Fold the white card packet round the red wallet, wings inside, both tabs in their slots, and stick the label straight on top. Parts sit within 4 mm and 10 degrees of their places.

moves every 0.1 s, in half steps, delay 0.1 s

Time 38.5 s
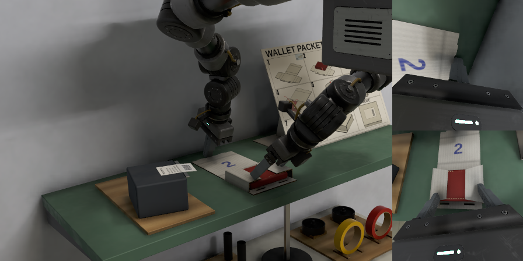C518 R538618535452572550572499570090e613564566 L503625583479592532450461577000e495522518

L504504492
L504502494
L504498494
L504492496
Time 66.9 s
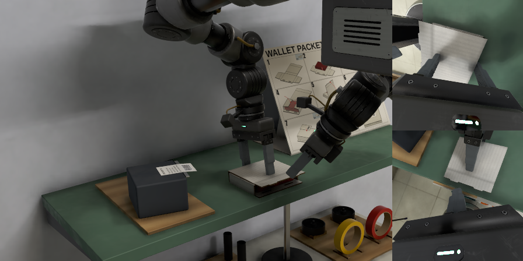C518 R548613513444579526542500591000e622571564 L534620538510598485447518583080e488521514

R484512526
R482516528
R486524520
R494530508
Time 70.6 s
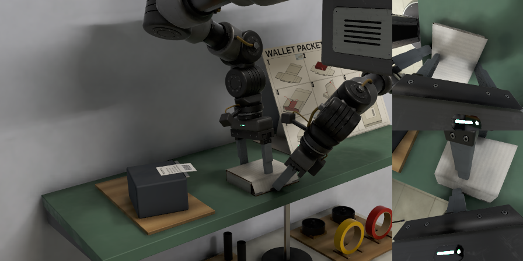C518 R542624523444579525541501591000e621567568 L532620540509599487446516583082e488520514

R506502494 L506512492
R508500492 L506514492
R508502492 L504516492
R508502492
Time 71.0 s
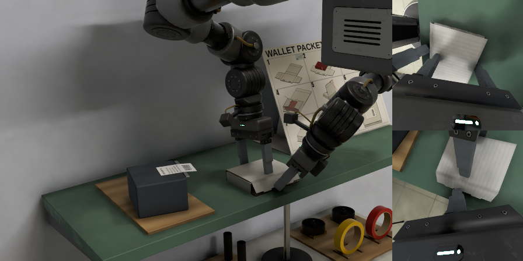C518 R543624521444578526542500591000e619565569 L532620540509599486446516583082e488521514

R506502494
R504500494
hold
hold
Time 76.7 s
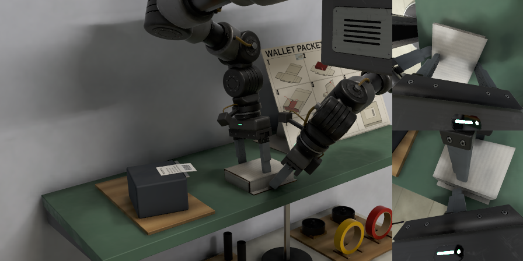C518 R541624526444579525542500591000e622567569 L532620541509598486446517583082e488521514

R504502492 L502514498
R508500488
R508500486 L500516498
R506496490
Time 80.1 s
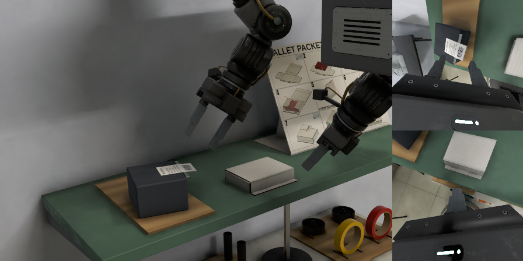C518 R557609514444579526542500591000e625569568 L499591516444581483578559523055e503487526

hold
hold
L490516496
L478532492
L466546490
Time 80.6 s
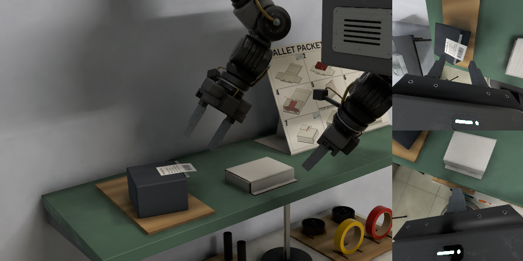C518 R557609514444579526542500591000e625569568 L498593516444581483578559523055e503487526

L464548490
L470544490
L476532492
R502498498 L488518496
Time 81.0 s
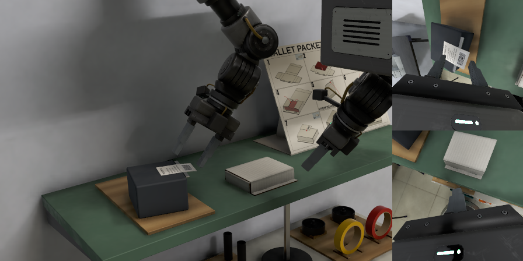C518 R557609514444579526542500591000e625569568 L491602514444581483578559523055e498495524

hold
hold
R500500500 L500498500500500500460
L500500500500500500460
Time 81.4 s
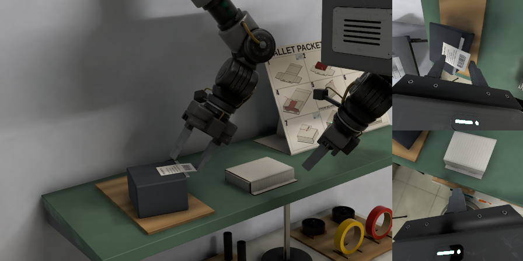C518 R557609514444579526542500591000e625569567 L490603513444581483578559523055e497497523

L500500500500500500460
L500500500500500500460
L496498498500500502467
hold
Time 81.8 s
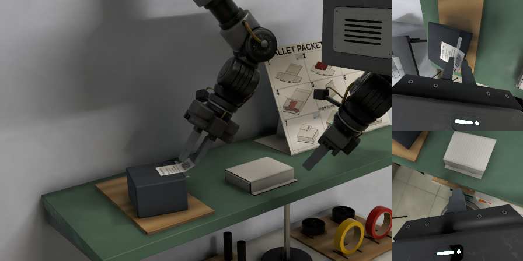C518 R558609514444579526542500591000e625569567 L491603514444581483578558523015e497497523

hold
hold
hold
hold
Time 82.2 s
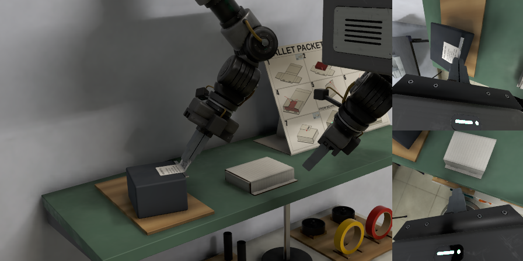C518 R557609514444579526542500591000e625569567 L491602514443580483577559524000e497496524

L506492502
L518474506
L532454510e526454512
L538440512
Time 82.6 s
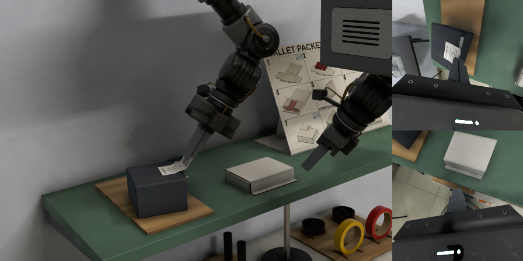C518 R557609514444579526542500591000e625569567 L493599514444581483577559524000e498495524

L546426514500498496500
L552424520504496490500
L568452540516486468500
L588492558528476446500
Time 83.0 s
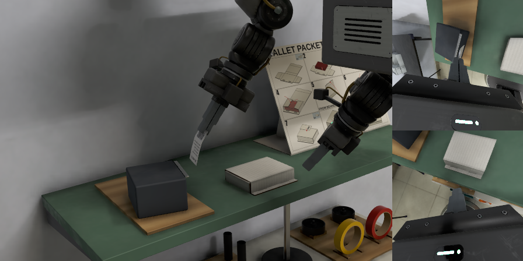C518 R557609514444579526542500591000e625568568 L505585519451586485581551529000e501478524

L596532566532470434500
L590556564528470438500e414548452
L570560552520476448500e434562462
L550548538514484462500
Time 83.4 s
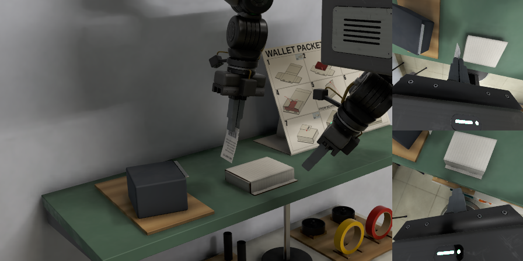C518 R557609514444579526542500591000e625569568 L520592530487599495586514549000e488481516

L528528520510490478500
hold
hold
hold
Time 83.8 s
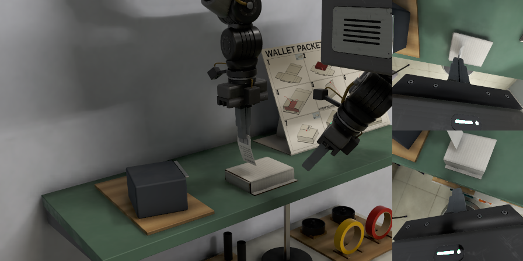C518 R557609514444579526542500591000e625569567 L525596533500600500584500554000e482488512

hold
L500518496
L500532492
L504532496
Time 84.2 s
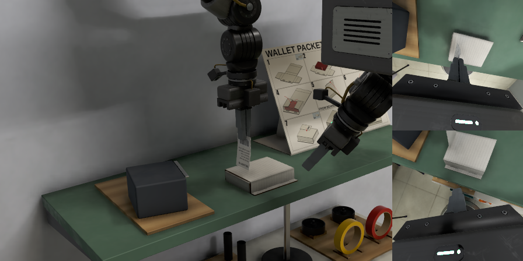C518 R557609514444579526542500591000e625569567 L525598533500600500584500554000e482489512

L510518506
L520508512
L524506516
L524508516
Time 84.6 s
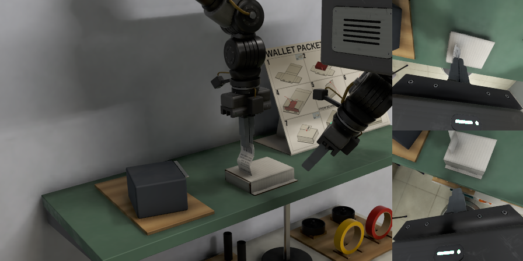C518 R557609514444579526542500591000e625569567 L527602534500600500584500554000e483494514

L524512516
L524516516
L524518516
L522520514
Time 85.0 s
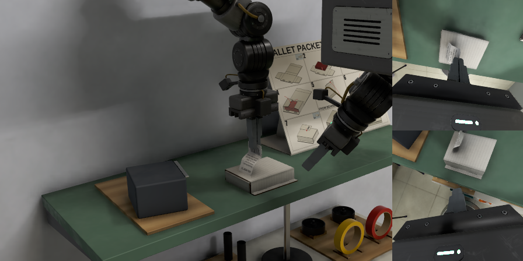C518 R557609514444579526542500591000e625569567 L533605538500600500584500554000e489497518

L520522512
L516526510
L512528508
L510526506
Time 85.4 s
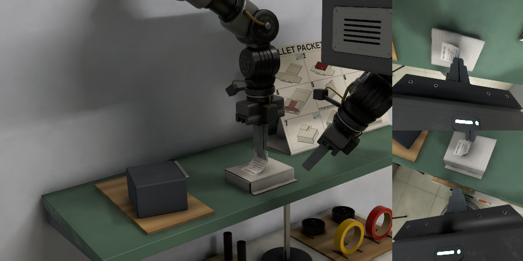C518 R557609514444579526542500591000e625569567 L536609540500600500584500554000e492500520

L508522504
L504518502
L502514500500500500510
L500508500500500500507
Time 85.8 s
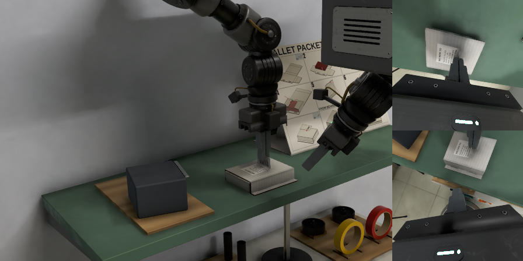C518 R557609514444579526542500591000e625569567 L537614540500600500584500554000e494505521

hold
hold
hold
hold
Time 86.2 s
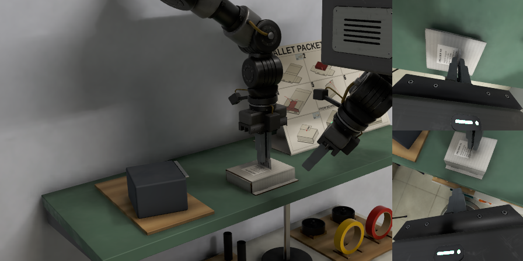C518 R557609514444579526542500591000e625569567 L537614540500600500584500554005e494506521

L500500500
L500506500
L498512498
L498516498
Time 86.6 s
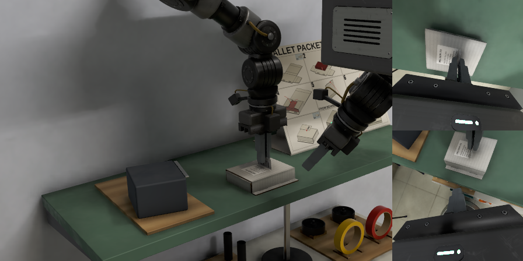C518 R557609514444579526542500591000e625569568 L537615540500600500584500554005e494506521

L498518498502500496500
L500516500
L498514498504500496514
hold
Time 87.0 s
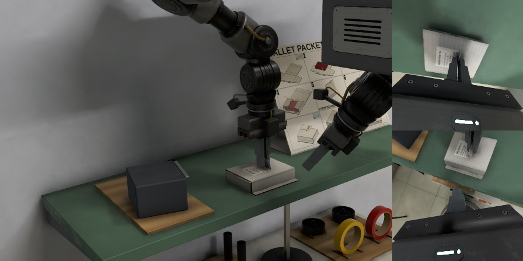C518 R557609514444579526542500591000e625569568 L537617540502600501584498554005e492508520

L498514498
hold
L500506500500500500514
L502506502
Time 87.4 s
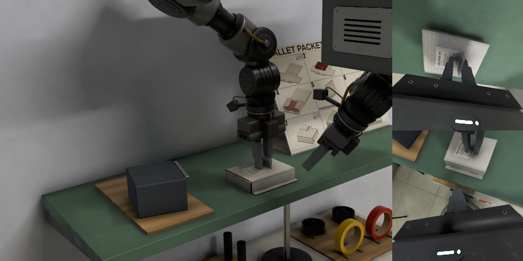C518 R557609514444579526542500591000e625569568 L537618540503600502584496554025e492509519

L502506502500500500510
L506506504
L508508504
L510506506500500498500
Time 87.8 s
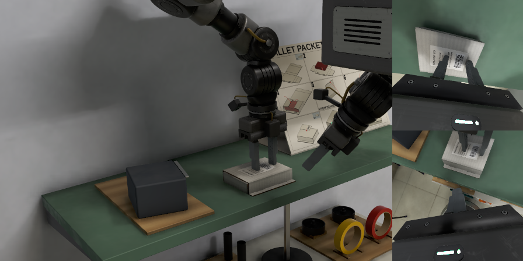C518 R557609514444579526542500591000e625569568 L537618541502600502584497554042e493509520

L514506508
L512508508
hold
hold
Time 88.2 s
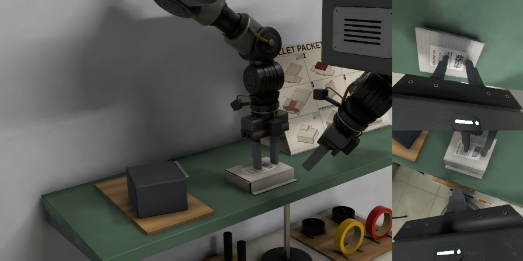C518 R557609514444579526542500591000e625569567 L539618542502600501584498554042e494509521

L506506502
hold
hold
L506492502498498500500
L504478502498498502500
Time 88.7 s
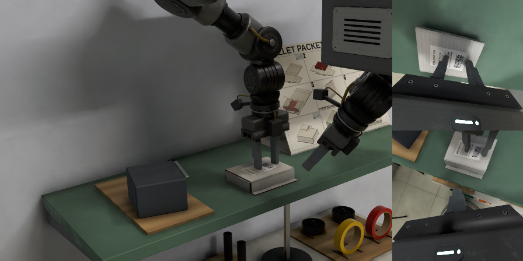C518 R557609514444579526542500591000e625569568 L539618542502600501584498555042e495509521

L496468500498498504500
L486468492
L478480486
L474496482
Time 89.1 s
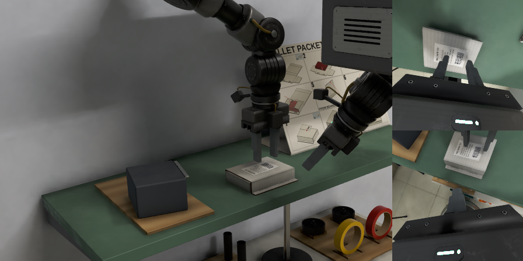C518 R557609514444579526542500591000e625569567 L538613541500600500583500555042e495506522

L478516486
L488528492
L496532498
L500530498
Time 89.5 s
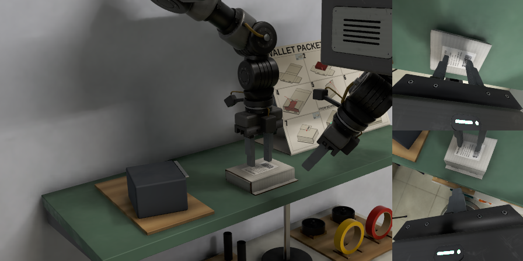C518 R557609514444579526542500591000e625569567 L534617539500600500583500555042e491508519

L500518500
L500508500
hold
hold
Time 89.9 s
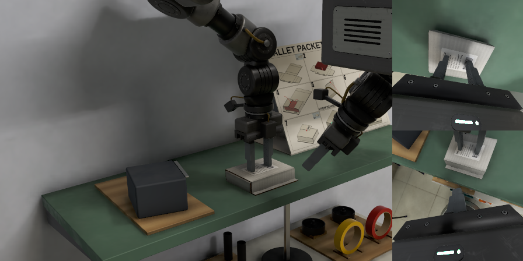C518 R557609514444579526542500591000e625569567 L534618539500600500583500555042e492509519

L500486498
L500464498500500500506
L500432500
L500412500500500500514
L502404500e490418496
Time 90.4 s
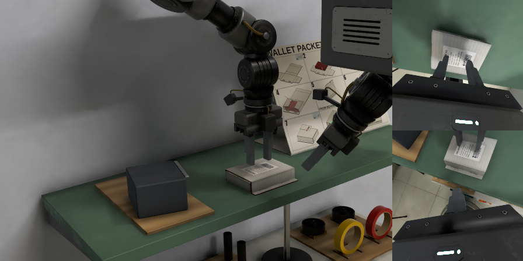C518 R557609514444579526542500591000e625569567 L534612539500600500583500555043e490505519

L500410500498500500504
L500426500
L500446500
L500472500
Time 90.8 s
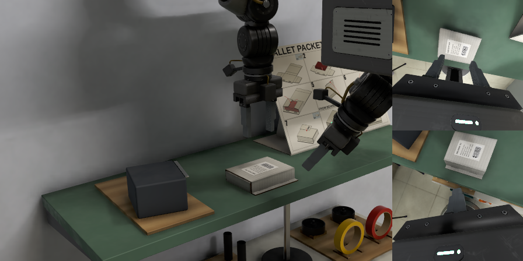C518 R557609514444579526542500591000e625569567 L534594539500600500583500556060e489490518

hold
L500500500
hold
hold
R500500500500500500540
